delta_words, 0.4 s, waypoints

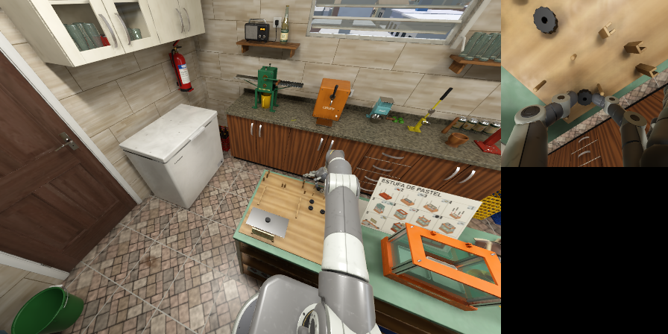R 462 898 681, -1 100 2, -45 -2 89, 22, tips 0 -23 176, 30 124 157, 0 22 179, -30 125 157. Base. Camera 934, 0 72 70, 100 0 0

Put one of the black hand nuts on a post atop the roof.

R right 0 close 17t500511495i500488509m500483493r500488509 B500500500
